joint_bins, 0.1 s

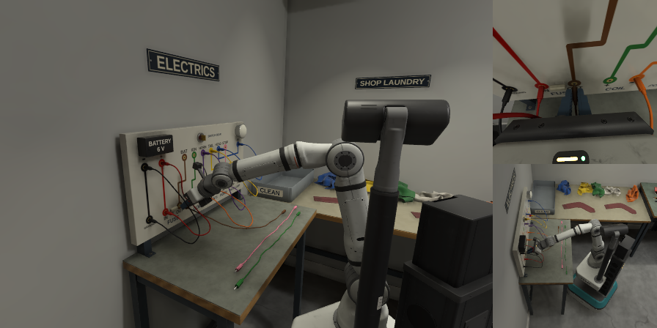R joints -53 9 100 -29 24 37, 475 475 128, 61 48 -63, 62 -79 0, 10. Torso joints 231. Base. Camera -420 597 492, 90 -37 -23, -38 -93 0

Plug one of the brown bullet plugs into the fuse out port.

129 131 125 130 128 125 1 128 128 128 128
